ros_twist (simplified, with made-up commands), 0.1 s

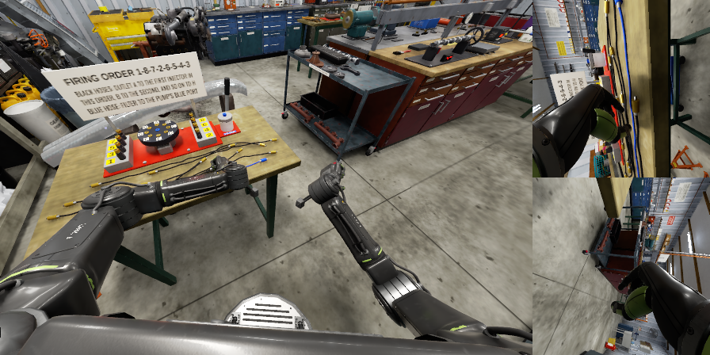R 534 -250 45, 18 -74 -65, 98 21 4, 14, tips 15 26 125, 15 68 126, 6 43 75, -10 40 66, -21 39 60. L 554 237 33, 7 76 -64, -99 10 1, 14, tips 15 -26 124, 15 -67 125, 6 -43 75, -10 -40 66, -21 -39 59. Base. Head 3 49. Camera 99 1 569, 65 4 -76, 6 -100 0

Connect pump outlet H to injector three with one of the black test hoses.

right_twist: {linear: {x: 0.001, y: 0.006, z: 0.001}, angular: {x: 0.00, y: 0.00, z: 0.00}}
right_gripper: {position: 0.015}
right_thumb: {thumb_x: 0.000, thumb_y: 0.000, thumb_z: 0.000}
right_index: {index_x: 0.000, index_y: 0.000, index_z: 0.000}
right_middle: {middle_x: 0.000, middle_y: 0.000, middle_z: 0.000}
right_ring: {ring_x: 0.000, ring_y: 0.000, ring_z: 0.000}
right_little: {little_x: 0.000, little_y: 0.000, little_z: 0.000}
left_twist: {linear: {x: 0.001, y: 0.006, z: -0.002}, angular: {x: 0.00, y: 0.00, z: 0.00}}
left_gripper: {position: 0.014}
left_thumb: {thumb_x: 0.000, thumb_y: 0.000, thumb_z: 0.000}
left_index: {index_x: 0.000, index_y: 0.000, index_z: 0.000}
left_middle: {middle_x: 0.000, middle_y: 0.000, middle_z: 0.000}
left_ring: {ring_x: 0.000, ring_y: 0.000, ring_z: 0.000}
left_little: {little_x: 0.000, little_y: 0.000, little_z: 0.000}
cmd_vel: {linear: {x: 0.073, y: 0.088}, angular: {z: 0.30}}
head: {pan: 0.00, tilt: 0.00}
